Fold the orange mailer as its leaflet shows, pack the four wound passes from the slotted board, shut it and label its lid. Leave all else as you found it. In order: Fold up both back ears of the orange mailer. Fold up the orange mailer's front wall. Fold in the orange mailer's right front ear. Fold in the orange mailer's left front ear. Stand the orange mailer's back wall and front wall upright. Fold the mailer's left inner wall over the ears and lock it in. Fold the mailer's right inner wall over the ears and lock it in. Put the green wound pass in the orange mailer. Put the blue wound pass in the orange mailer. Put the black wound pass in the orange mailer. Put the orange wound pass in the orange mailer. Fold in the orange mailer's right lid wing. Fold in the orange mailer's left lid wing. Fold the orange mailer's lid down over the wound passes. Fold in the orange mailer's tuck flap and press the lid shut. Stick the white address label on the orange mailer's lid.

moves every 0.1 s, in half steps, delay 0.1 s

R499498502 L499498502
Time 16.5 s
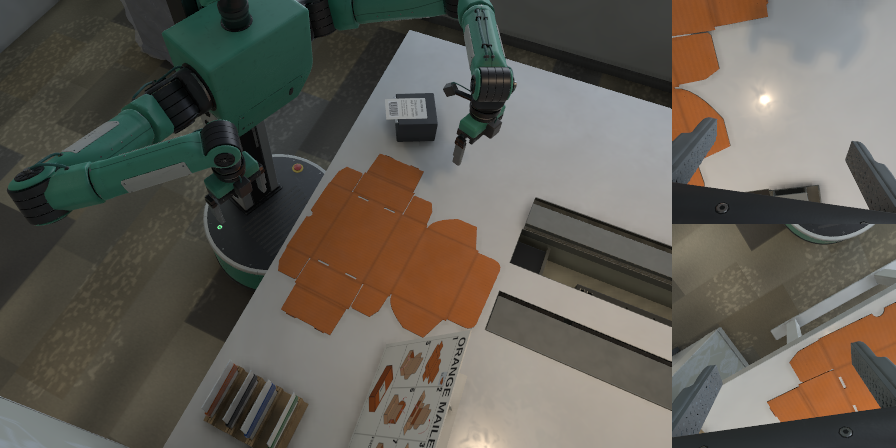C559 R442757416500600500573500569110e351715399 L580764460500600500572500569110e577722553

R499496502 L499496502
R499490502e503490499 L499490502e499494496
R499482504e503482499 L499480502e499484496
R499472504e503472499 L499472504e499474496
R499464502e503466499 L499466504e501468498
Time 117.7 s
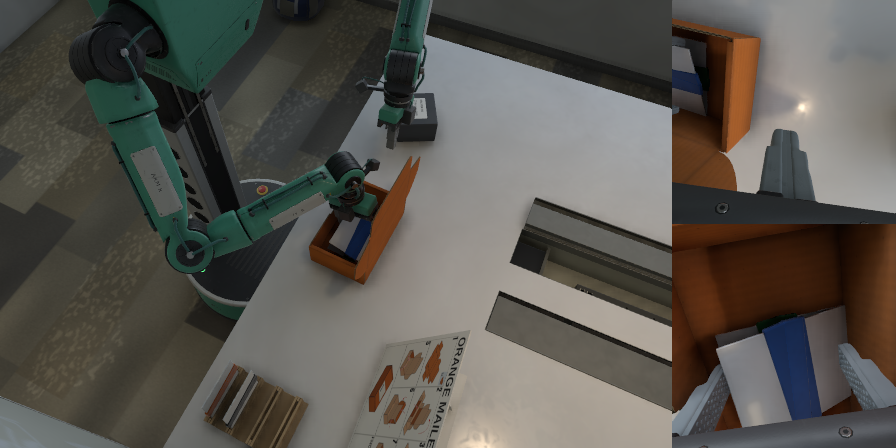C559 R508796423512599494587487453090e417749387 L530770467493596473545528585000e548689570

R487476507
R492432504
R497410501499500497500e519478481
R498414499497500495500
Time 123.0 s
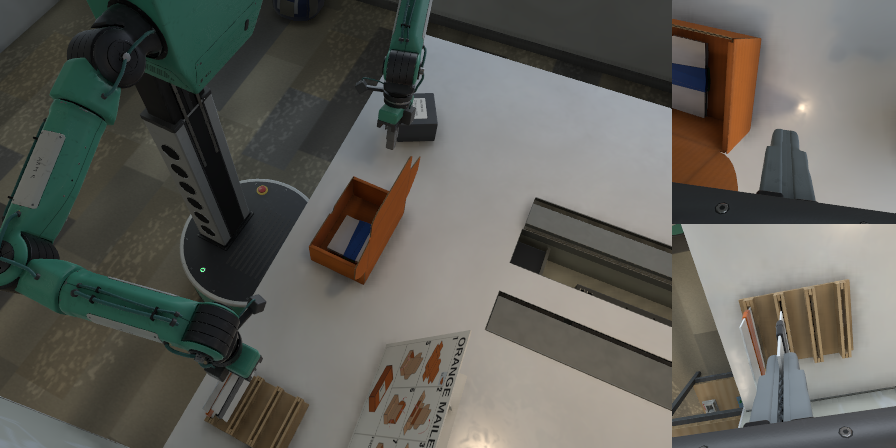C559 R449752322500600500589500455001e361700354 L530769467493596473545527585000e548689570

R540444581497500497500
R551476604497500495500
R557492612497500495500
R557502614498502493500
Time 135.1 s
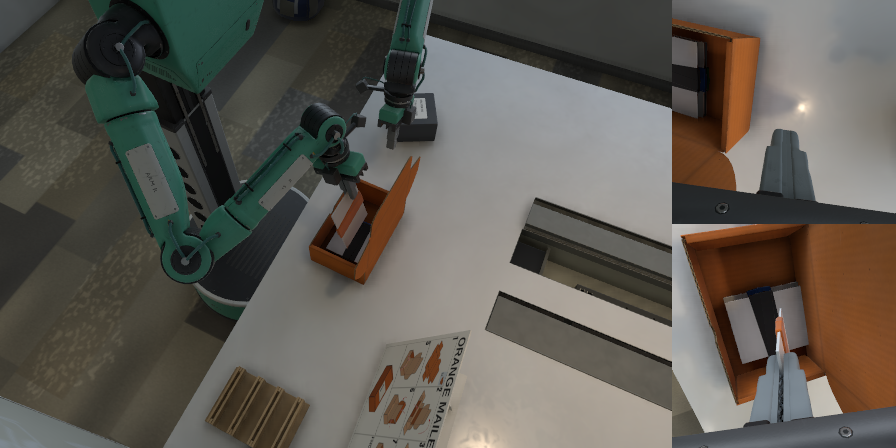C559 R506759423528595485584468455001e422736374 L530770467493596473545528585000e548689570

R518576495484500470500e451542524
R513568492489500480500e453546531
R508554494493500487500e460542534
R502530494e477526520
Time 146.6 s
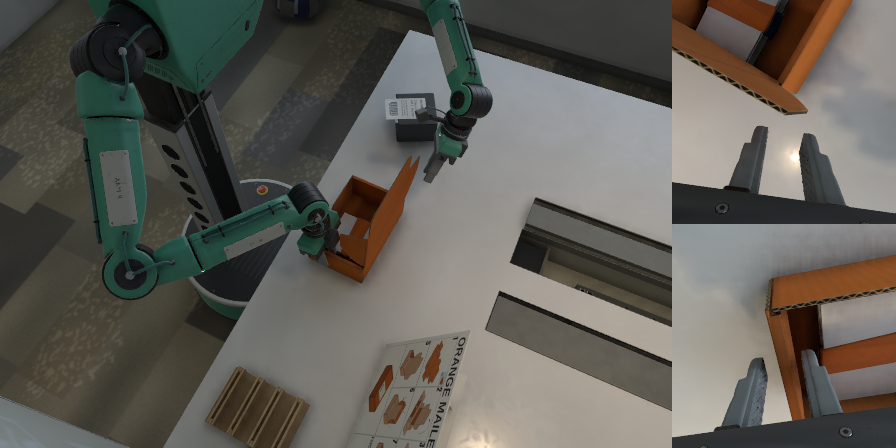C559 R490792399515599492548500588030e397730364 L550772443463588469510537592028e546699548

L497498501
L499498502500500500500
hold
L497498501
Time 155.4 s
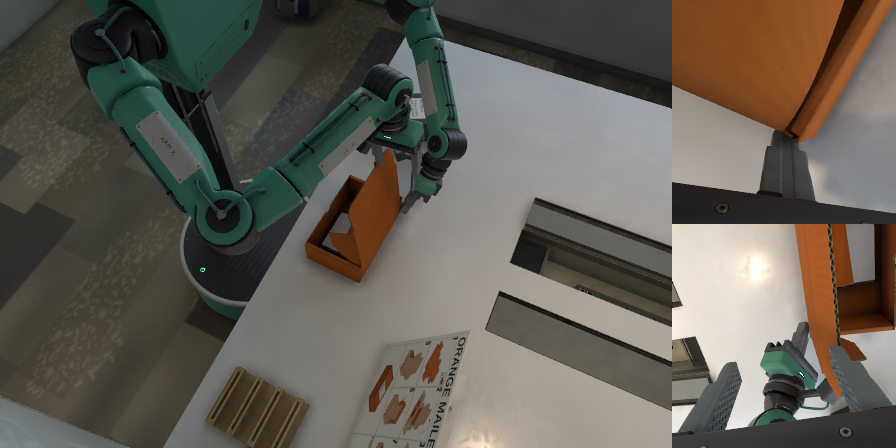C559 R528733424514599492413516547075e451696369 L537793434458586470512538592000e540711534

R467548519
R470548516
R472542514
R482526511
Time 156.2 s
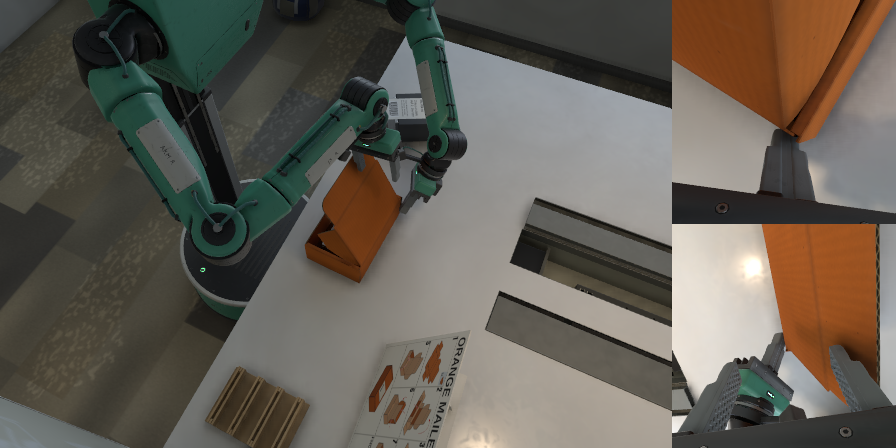C559 R520745429515599492414517547075e446703368 L537793434458586470512538592000e541711534

R505544497505500510500
R492554504511500520500
R475556513515500526500
R464558520516500528500
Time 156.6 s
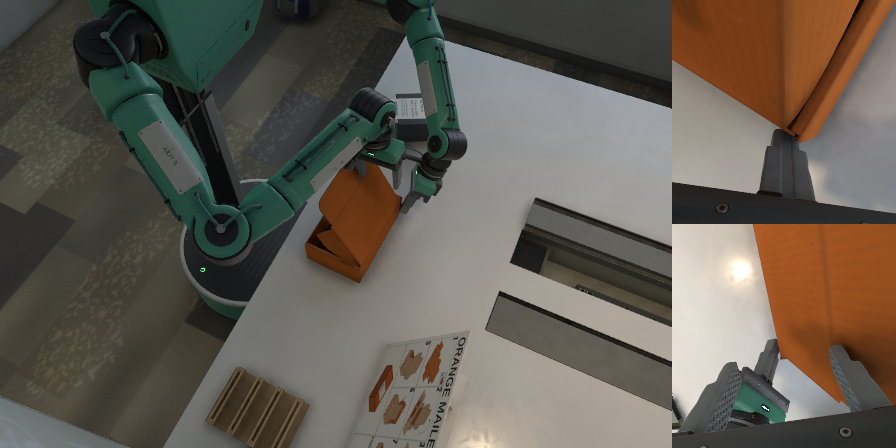C559 R520753429507600496413508548075e446707370 L537793434458586470512538592000e541711534

R462562522516500528500
R467562519513500525500
R472560516507500517500
R477552512497500497500
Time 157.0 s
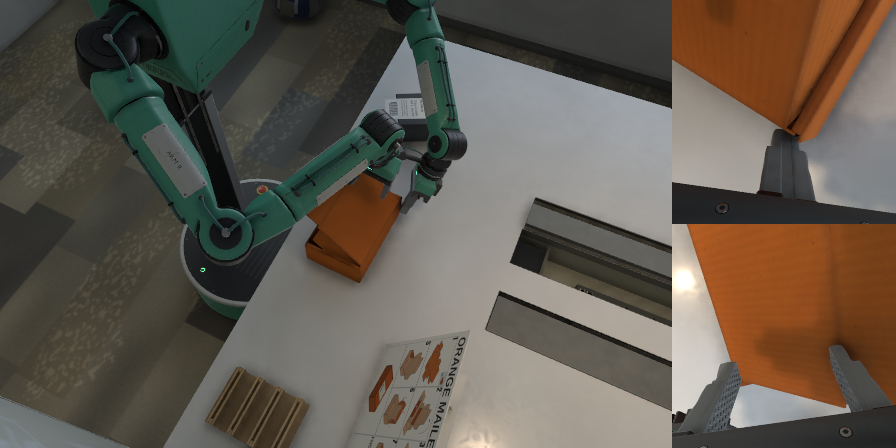C559 R513765433486599508413484547076e445714373 L537793434458586470512538592000e541711534

R485542508488500477500
R488536505483500467500
R488534505483500467500e476510490
R487536507482500469500
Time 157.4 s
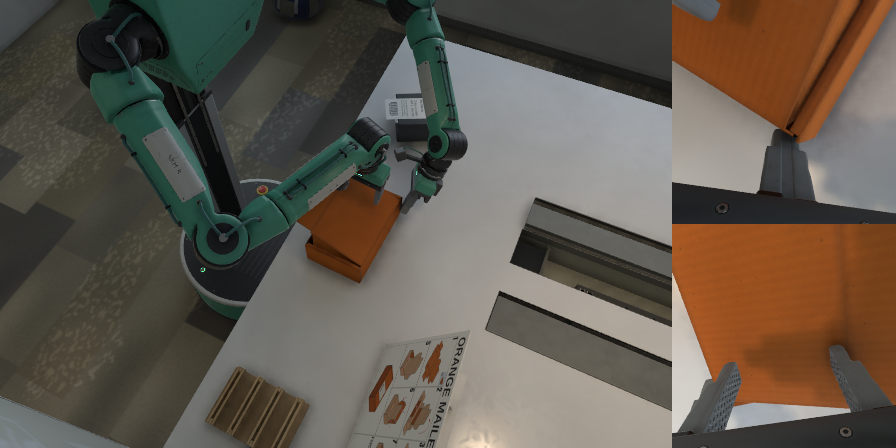C559 R509775435497600502412496548075e441719372 L537793434458586470512538592000e541711534

R487534507484500472500
R492520506491500482500
R495506503498500493500
hold
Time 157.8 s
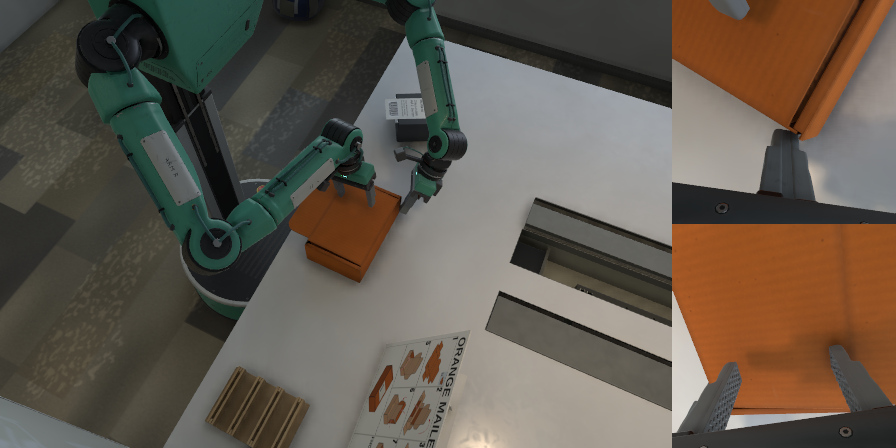C559 R507782436515598491414518547076e436721371 L537793434458586470512538592000e541711534

hold
R487502508499500497534
R475506513495498494500
R472510514496498492500
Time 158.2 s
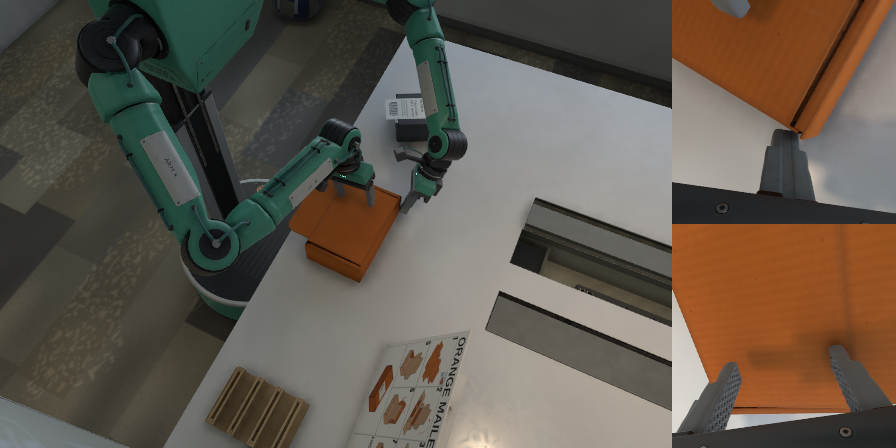C559 R507782436516598491414519547077e436722371 L537793434458586470512538592000e541711534

R477514514496500492500
R482526509494500492500
R492536506495500490500
R499546502495500490500
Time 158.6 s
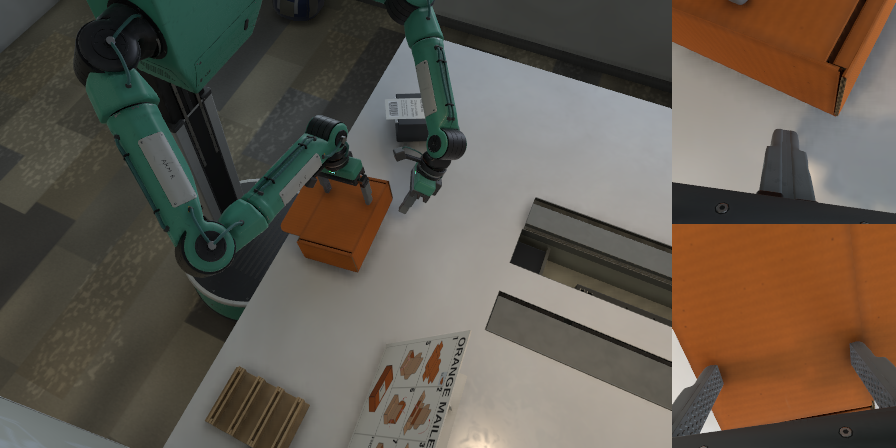C559 R502782438521597489414523546108e434723371 L537793434458586470512538592000e540710534

R499554502494500492500
R499562502493500489500
R499568502
R504502499499500502500 L502500501
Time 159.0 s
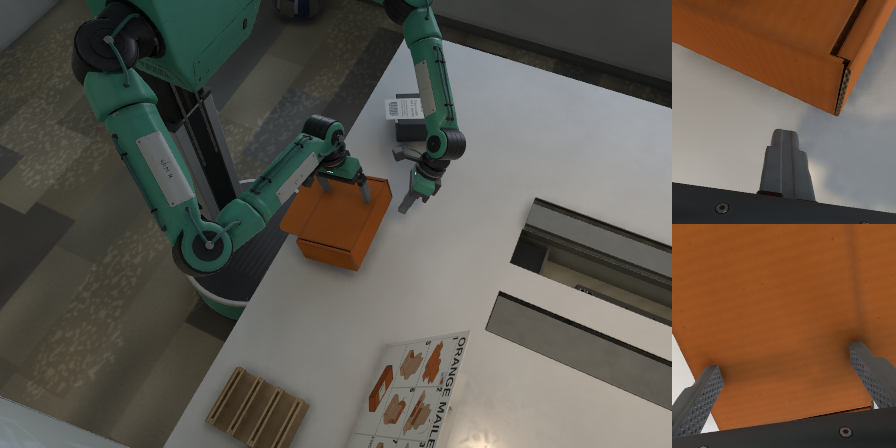C559 R501782439523597489415525545107e433723371 L537793434458586470512538592000e540711533

R504502499
hold
hold
hold
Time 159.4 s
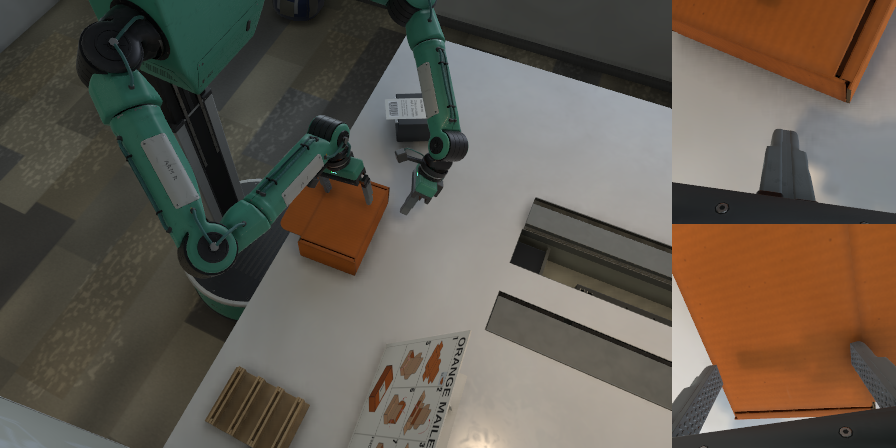C559 R502782438519598490414522546109e434723371 L538794433458586470512538592000e541711534

R497500503
R500500500
hold
R500500500
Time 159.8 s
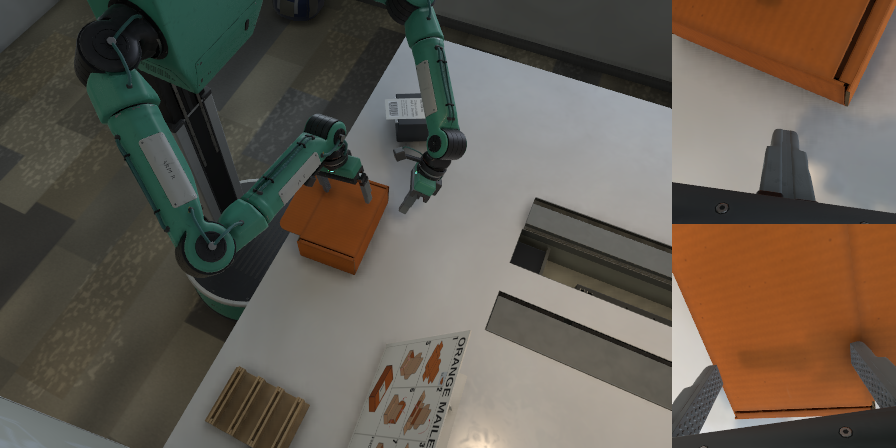C559 R502781439521597489414524545109e433723371 L537793434458586470512538592000e541711534

hold
R497500501501500498467 L497496503
L488466513
L475428528500502500500
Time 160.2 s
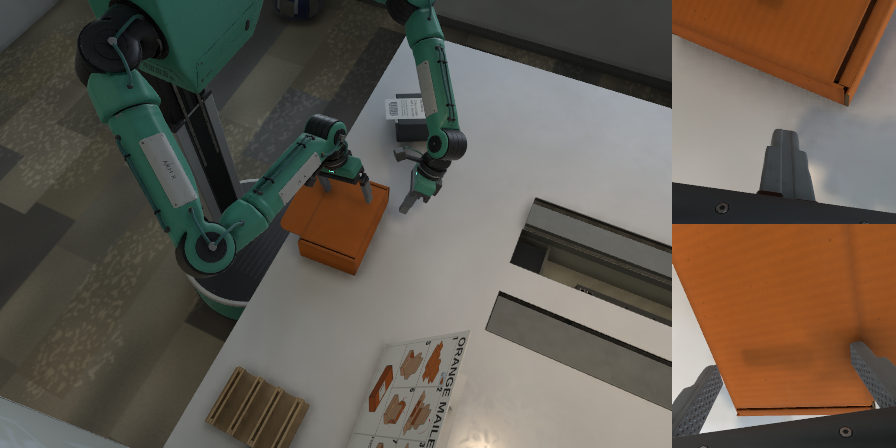C559 R502781438522597489414524545108e433723371 L537793434458586470512538592000e541710534

L466424542503516499500
L459452552506534495500e514464515
L454480555510550495500e506474494
L454494555512558495500e502482480
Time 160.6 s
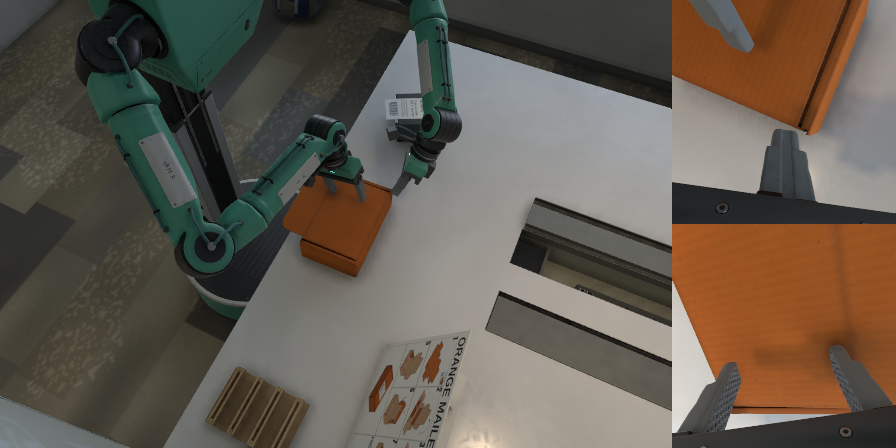C559 R502781439522597489414525545076e433723371 L531781441457587477524536590000e545703542

L463508545509548497500
L476518530505532497500
L488528517503516499500
R497500503 L494528506502506501500
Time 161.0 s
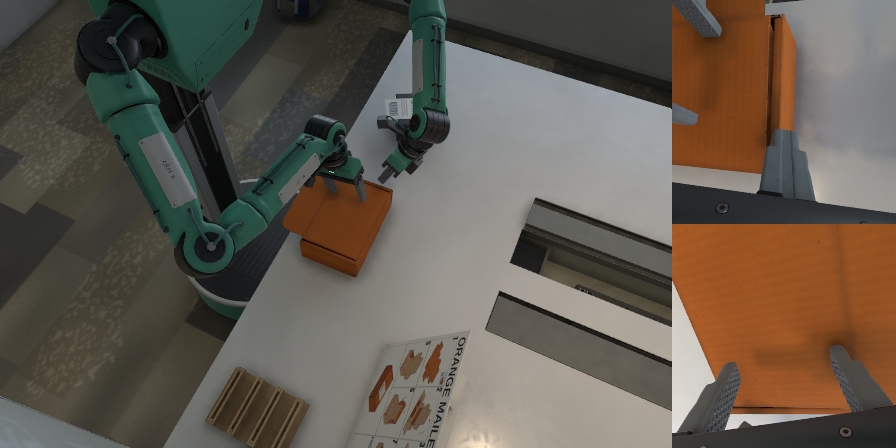C559 R502781438522597489414524546076e433723371 L524782450455589497553529580000e545701540

R474504515502496507500 L497520501
R446510531507492519500
R429514541511490524500
R426514542513490525500
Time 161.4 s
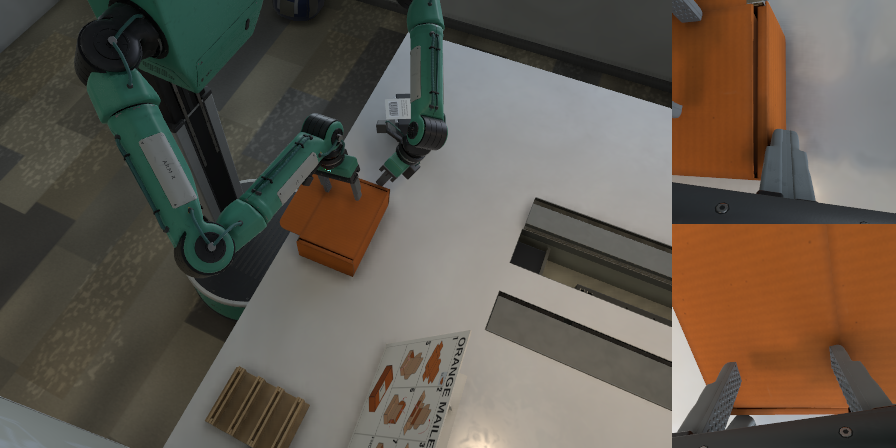C559 R497782441516598492412518544076e432724371 L523787451455589499555529579000e544703538

R447514528504494508500
R477514512493498483500
R497516501484500466500
R508522496480500456500
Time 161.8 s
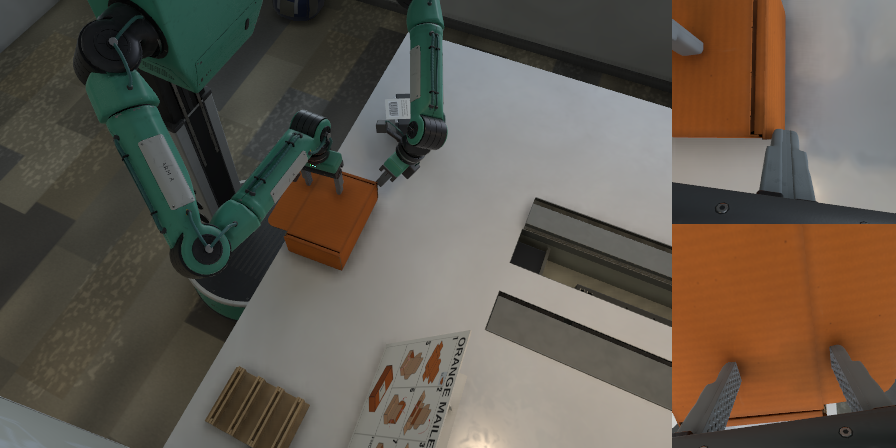C559 R486784447512599495409513540076e429727372 L523786451455589499555529579000e544703538

R518528491478500449500
R527534487479502447500e479526506
R525536487485502462500e485522508
R504502499501500503500 L503502499
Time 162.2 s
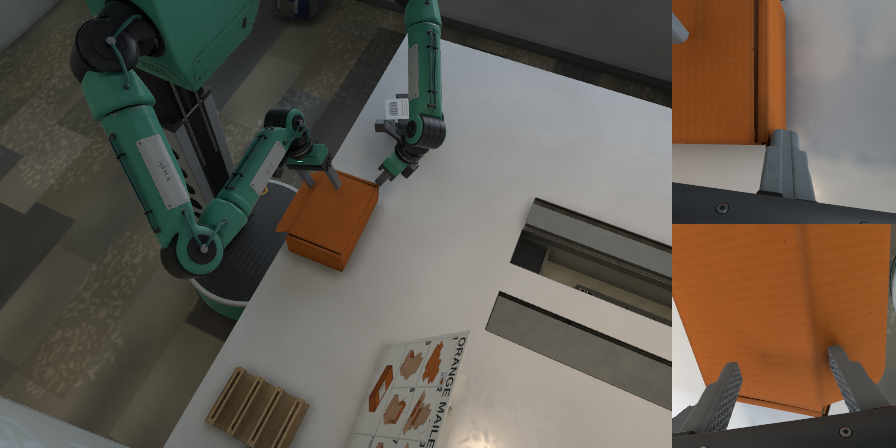C559 R487782447541589482418545535074e427729372 L522786451455589499555529579000e544703538

hold
hold
hold
hold
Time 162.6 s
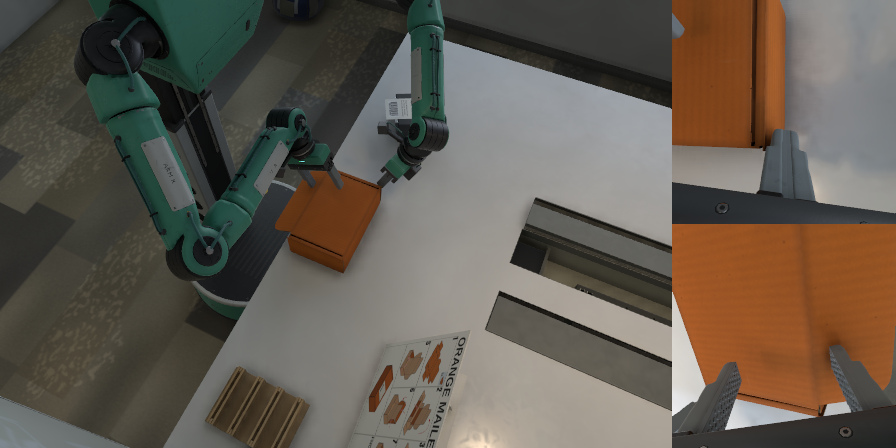C559 R488782447538591484416541536076e428729372 L524787451454589499554529579000e544704538

L497496503
R501502498499500497497
hold
R503504499501502503500 L509500499
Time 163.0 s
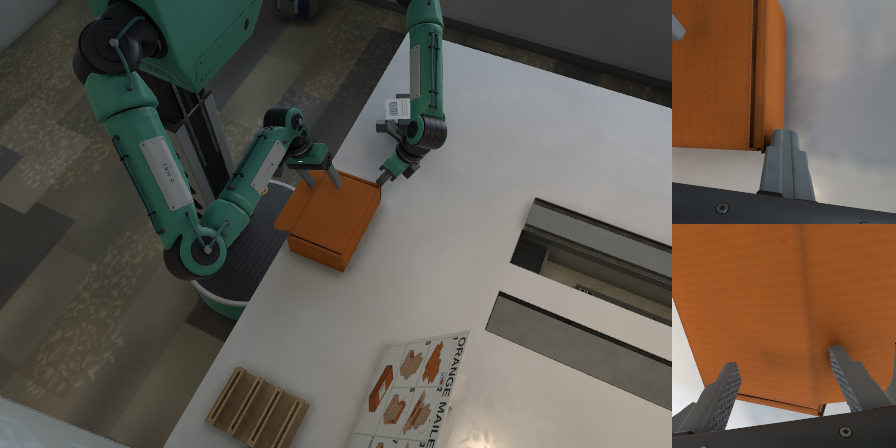C559 R488782447539590483417543536073e427729372 L523786451455589499555529579000e544703539

R501506498507502517500 L531498495
R501508498514504528500 L546500479
R503510497517504533500 L550510448499500502500
R503508497516504534500 L533518422498498508500
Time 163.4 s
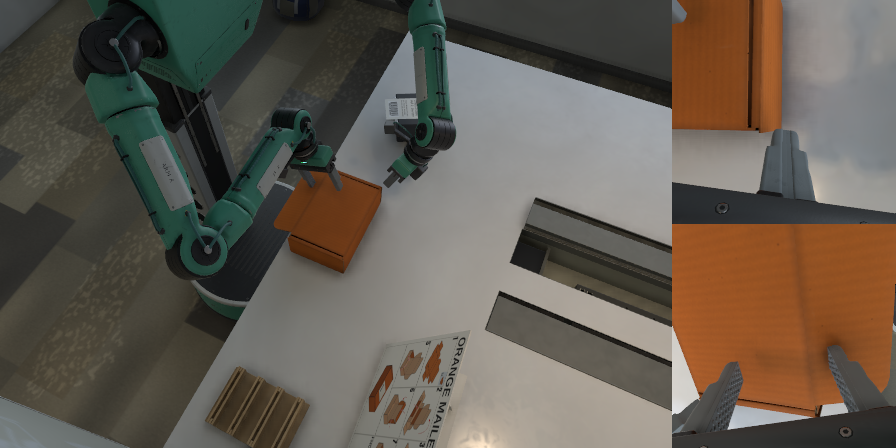C559 R488783447528595488413531539073e428728371 L529786449455589499554529579000e544704536

R501504496515504534500 L506522414495492517500e454536406
R501504498515504532500 L486522418491490522500e448540411
R502506501514504529500 L478520424490490526500e438542411
R502508501512502523500 L475516438491490522500e441536419
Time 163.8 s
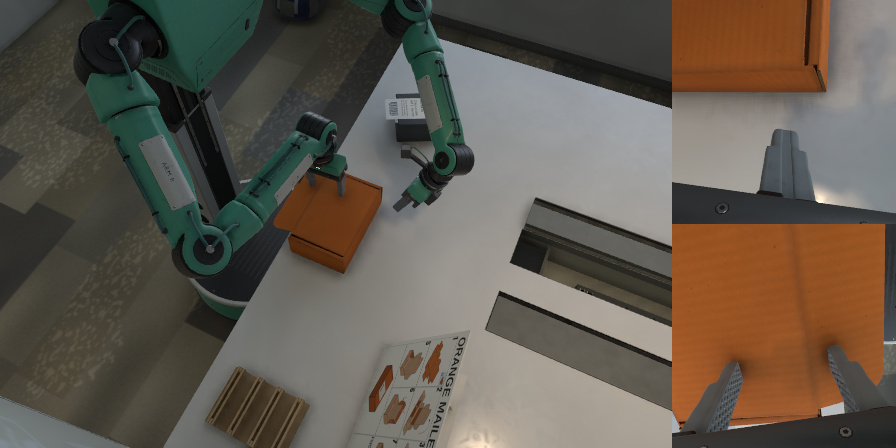C559 R488785446503600499410504544073e431726372 L533791432445583494547537580000e535710518

R502506501507500513500 L484510466494494513500
R499508502503500505503
R499510502
hold
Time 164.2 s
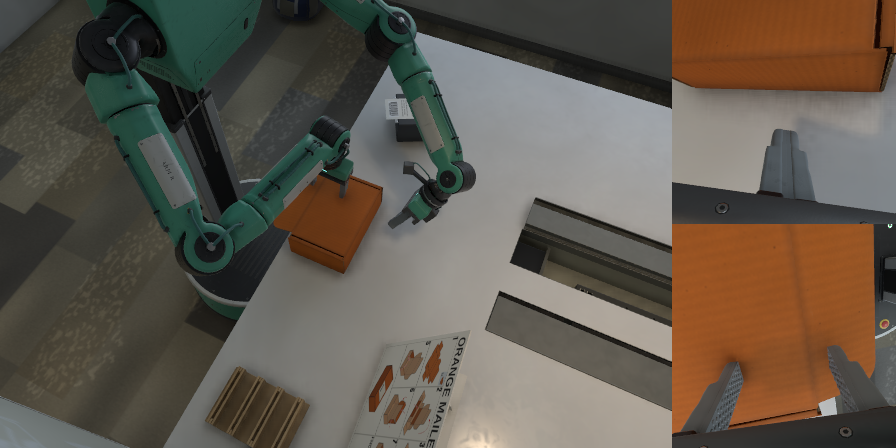C559 R489784446493600504411492544074e432726373 L529793424437576488539545580000e527715508

hold
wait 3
L501498504
hold
hold
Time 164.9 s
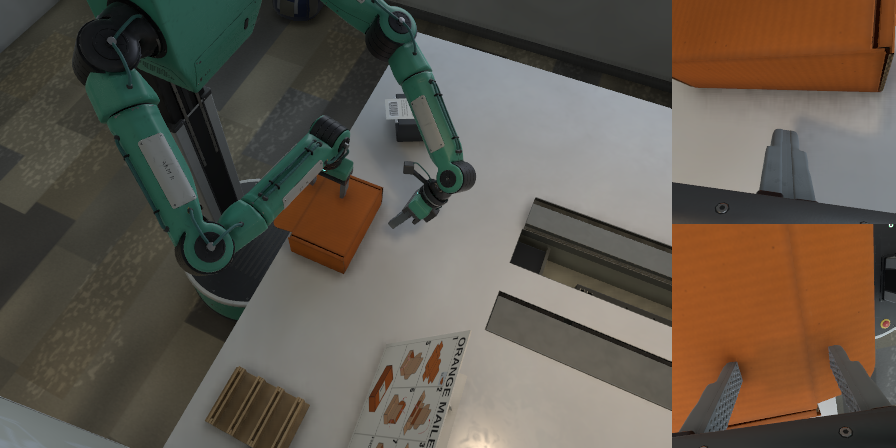C559 R489784446493600504411493545074e432726373 L530793424437576488540545580000e528715508

hold
R512510495499500502536 L499498502500500500540
R524510489 L499498502500500500540
R530510484 L499500502500500500540
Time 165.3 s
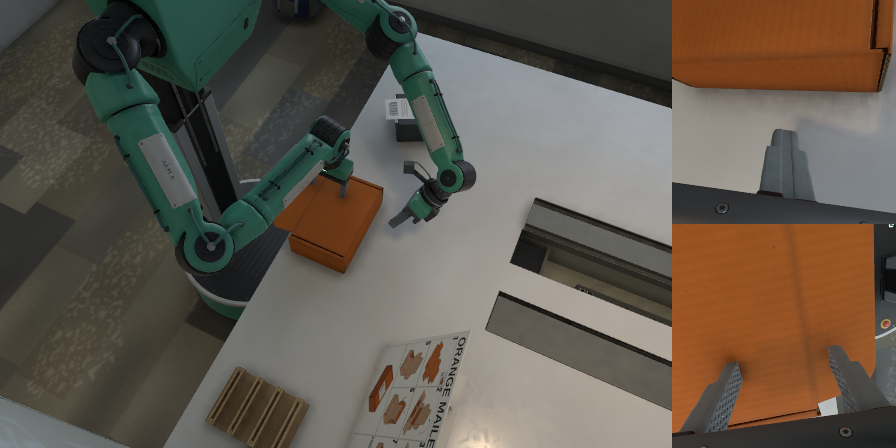C559 R489784446494600503411493545082e433726373 L530793424437577488540545580000e528715508

R528512486501500503500 L501500503500500500540
R518512491 L499500502500500500540
L499498502500500500530
hold
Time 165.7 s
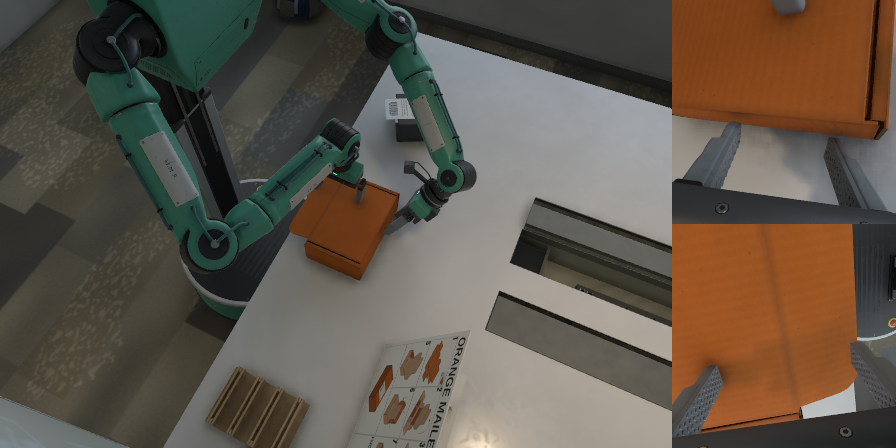C559 R495784443494600503411494544109e435725373 L530793424437577488540545580080e528715508

hold
R500516500496500492500 L497500503
R503520499491502482500 L495502503500502500500
R503520499488502477500
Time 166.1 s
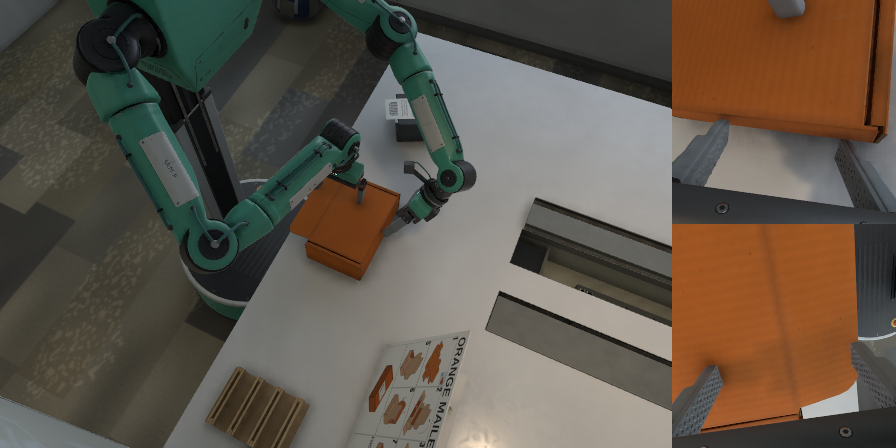C559 R496785443498600502411497545109e434725373 L530793424437576488540545580090e528715509

R504518499487502475500
R509516497486500472500
R514512496486500472500
R519504491487500473500 L496498505500500500500
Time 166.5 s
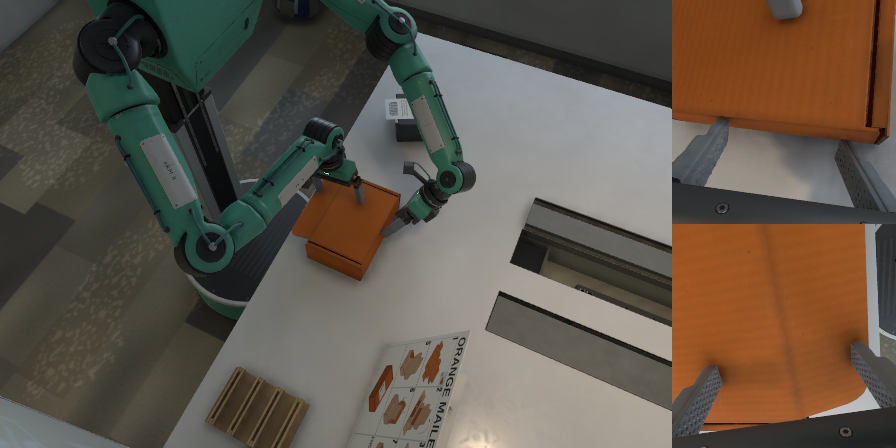C559 R497788442517598492413519545110e432727373 L530794424437577489540545579090e528715508

R524498491488500477500
R519498491492500485500
hold
hold
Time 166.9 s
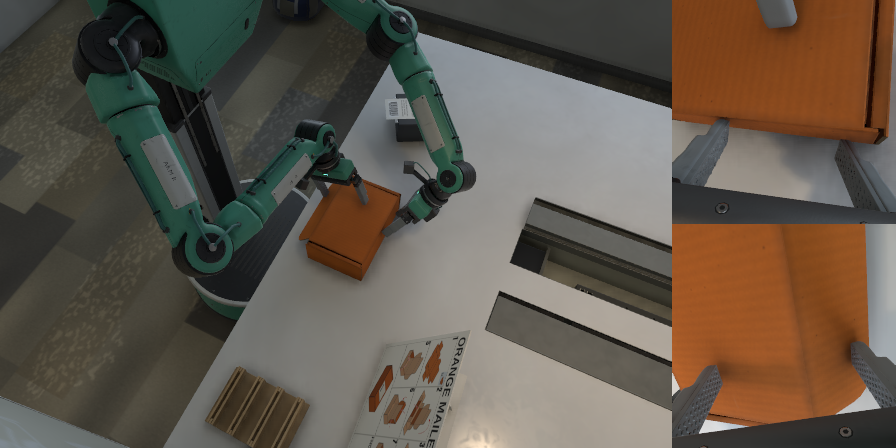C559 R500788441530594485416534543110e431728373 L530794424437577488541545579090e528715509

hold
R507492498500500500500
R508486496501500503500
R512480495503500505500
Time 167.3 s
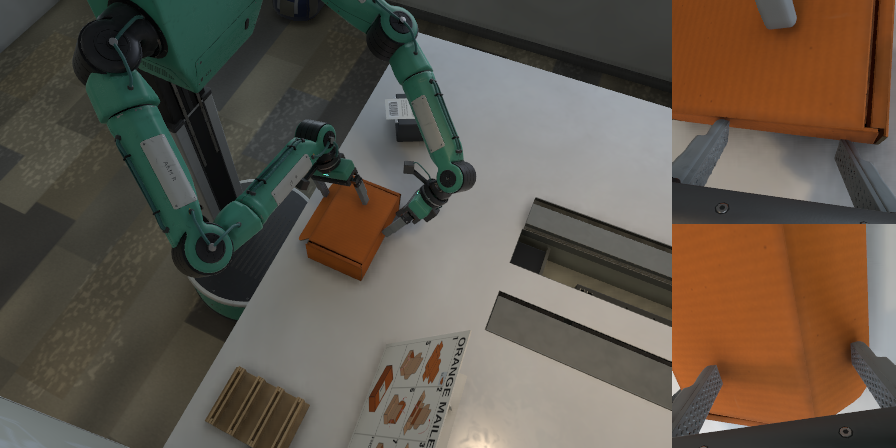C559 R500788441529595486416532543110e431727373 L530794424437577488541545579090e528715509

R514478494504500508500
R517474493505500510500
R517474493507500513500
R517474493508500515500
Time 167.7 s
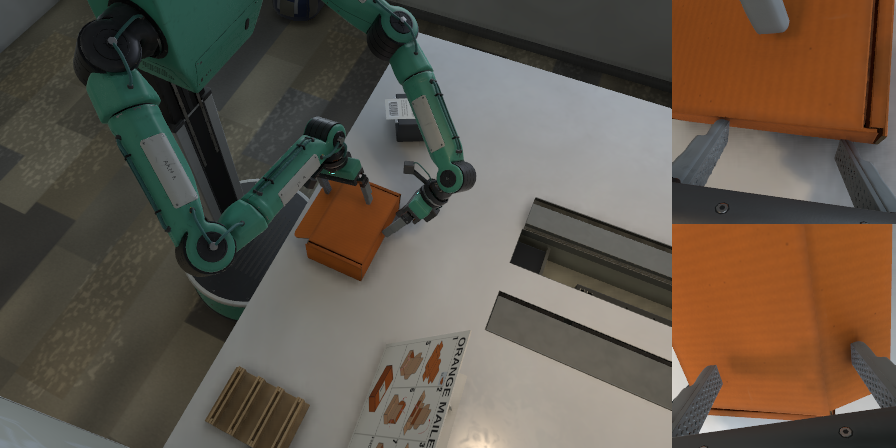C559 R503784439522597490414524544110e433725372 L530794424437577488540545580090e528715509

R516472495509500518500
R517472493507500517500
R517474493507500513500
R509484497
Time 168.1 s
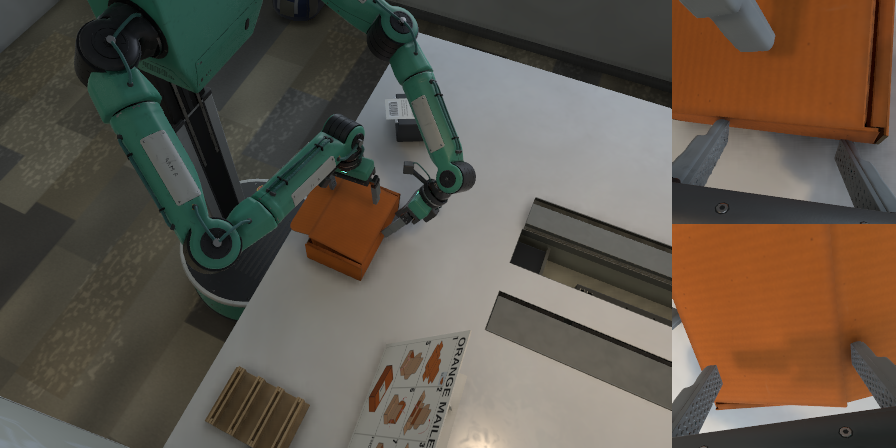C559 R506779438509600496411510545110e437721372 L530794424437577488540545580090e528715509

hold
hold
hold
hold
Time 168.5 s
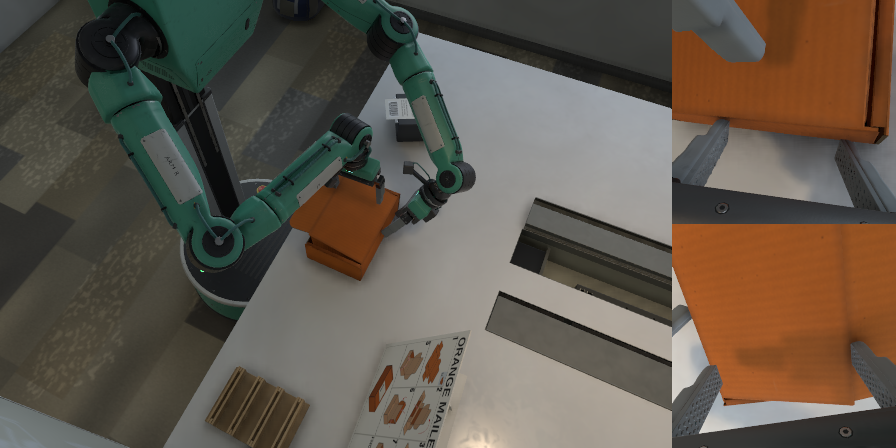C559 R508777437506600497411507545110e438720372 L529794424437577489540545579090e528715509

hold
R499500504
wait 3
R507468498498500499500
R514438496497500497500e518468491
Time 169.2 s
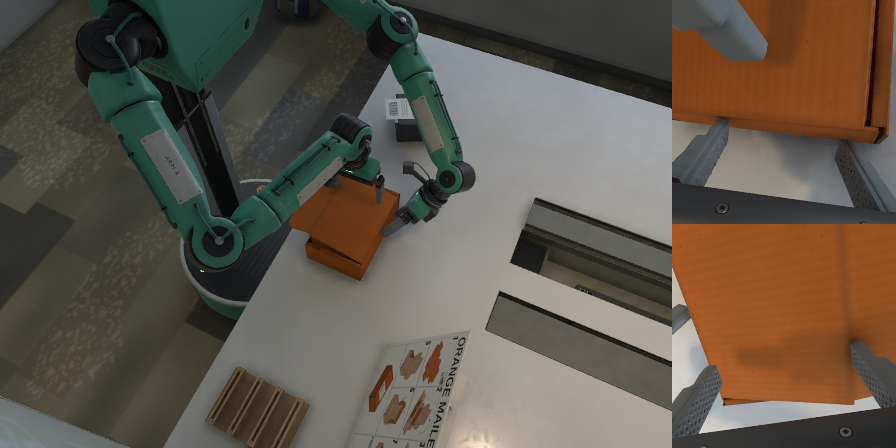C559 R508776437506600497411507545110e438720372 L529794424437577489540545579090e528715509

R516424495495500490500e517460486
R513430493492500485500
R507454498
R502482501497500495500
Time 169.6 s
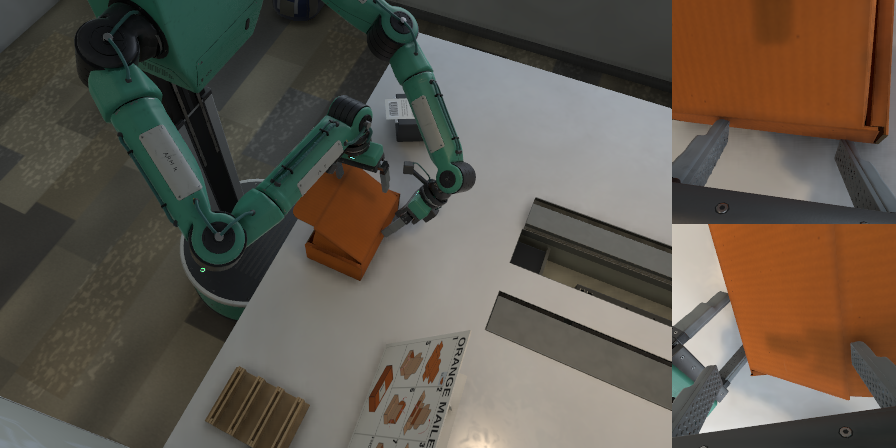C559 R511762435514599493412515545110e441713370 L529794424437577489540545579090e528715509

hold
hold
R465504518507500513500
R434508536513500525500
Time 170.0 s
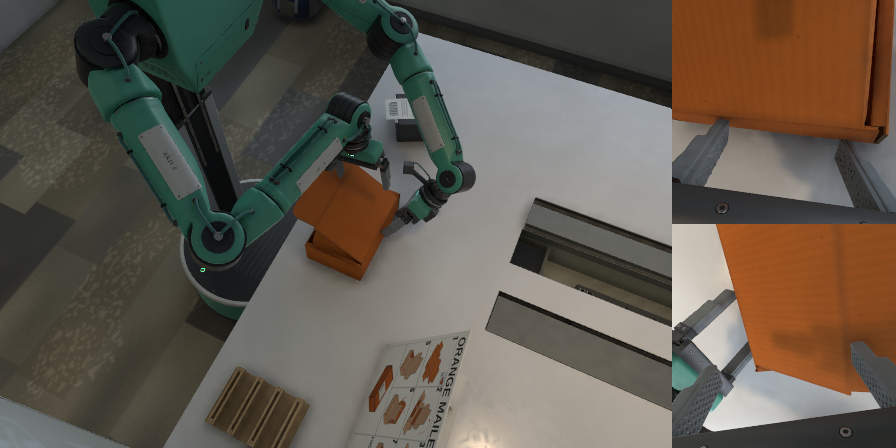C559 R511761436514599493412516545110e441712370 L530794424437577489540545579090e528715509

R424514541514500529500
R435520534513500527500
R460534521509500518500
R484540510505500510500
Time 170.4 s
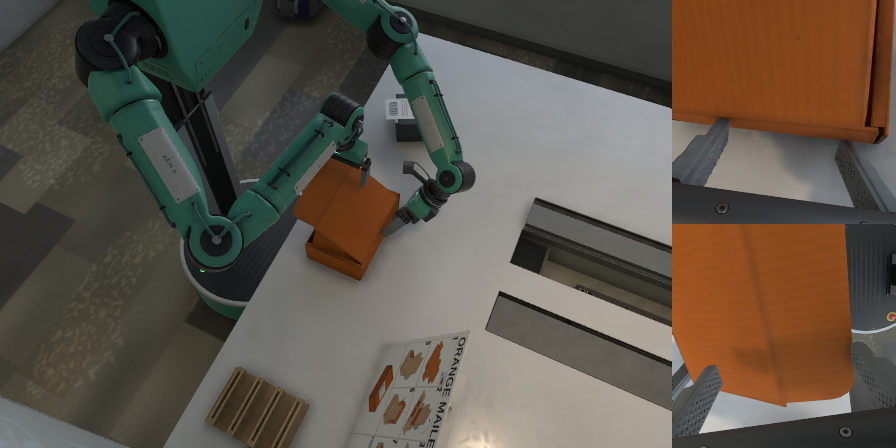C559 R497765443495600503411494545110e439717371 L529794424437577489540545579090e528715509

R500530500
R509512497499500497500
R512508495495500488500
R512512495489500480500
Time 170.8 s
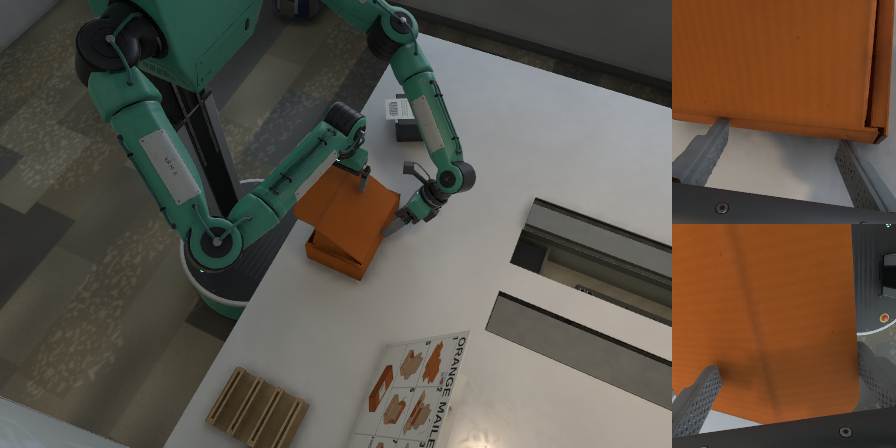C559 R497771443493600504411493545110e438719372 L530794424437577489540545579090e528715509

R513520493485500474500
R515522492484500470500
R510516495489500480500
hold
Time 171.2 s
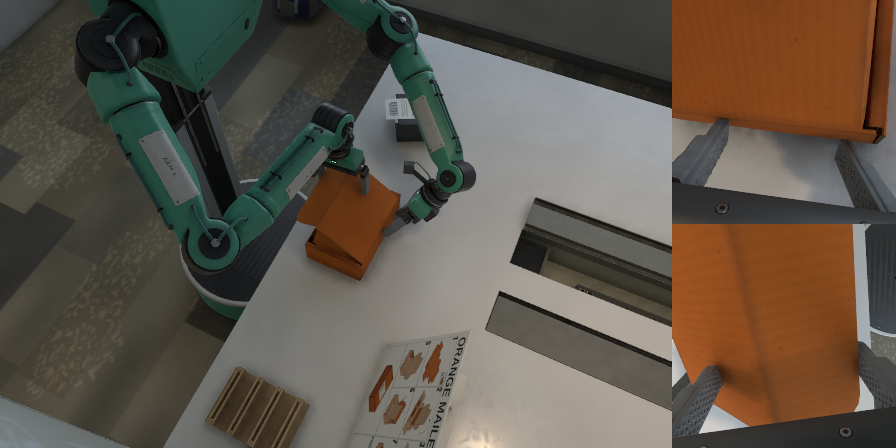C559 R499775442511599495411512545110e436721371 L530794424437577488540545580090e528715509

hold
hold
R515508492497502491500
R525518487494502486500
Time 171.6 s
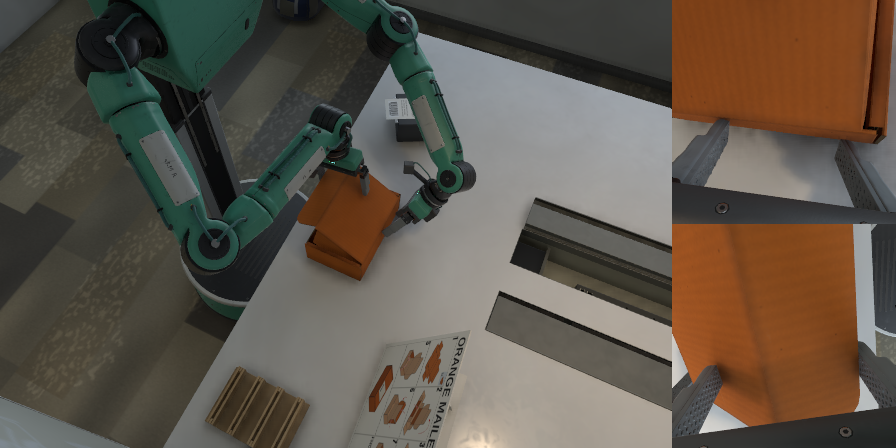C559 R500775442512599494412513545110e436721371 L530794424437577488540545580090e528715509

R528522484495500490500
R528520486
R528518486499500502500
R525518487502500507500
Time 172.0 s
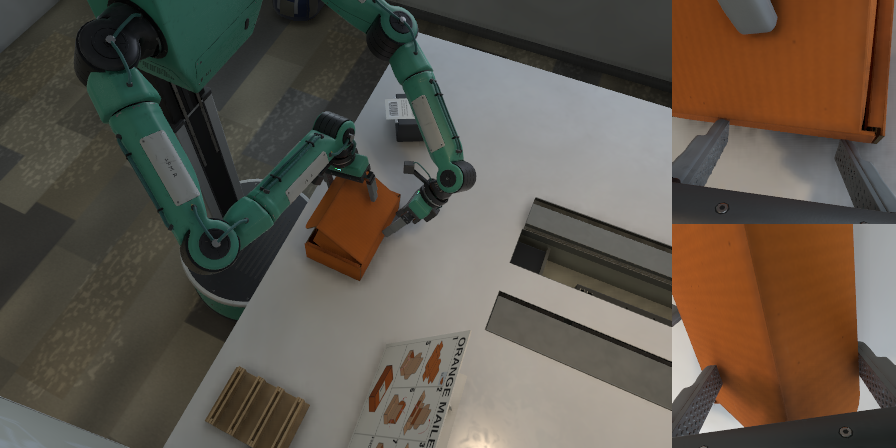C559 R505780439517598492413519545110e436722372 L530794424437577488540545580090e528715509

R525516487505500510500
R525516487505500510500
R517510493504500508500
hold
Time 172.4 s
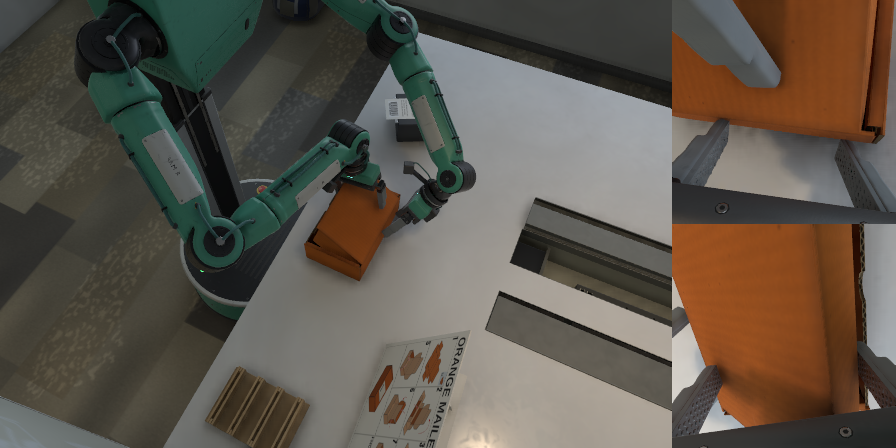C559 R510783436511599494412513545110e438722373 L530794424437577488540545580090e528715509

hold
hold
hold
R496504501501500503500
R492510504504500508500
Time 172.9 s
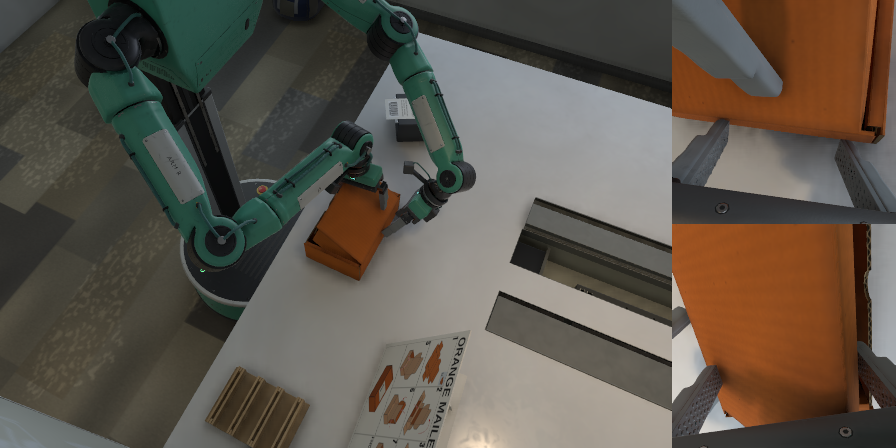C559 R510783436510599495412511545110e438722374 L530794424437577488540545580090e528715509

R490516505507500513500
R490522505509500518500
R490524505507500517500
hold
